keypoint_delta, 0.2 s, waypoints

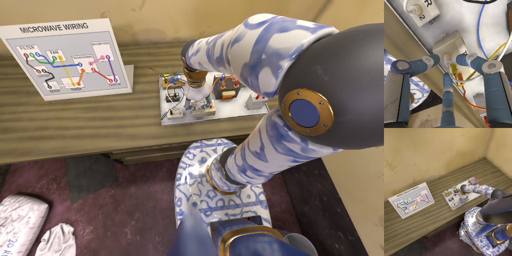R 24 524 342, 6 100 5, 78 -8 62, 30, tips 0 -23 147, 20 12 146, -20 11 146. Base. Head -7 66. Camera 1456, 0 91 41, 100 0 0

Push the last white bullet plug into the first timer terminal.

R501482500494500497501500503t500500500i501500500m499500500 B500500500
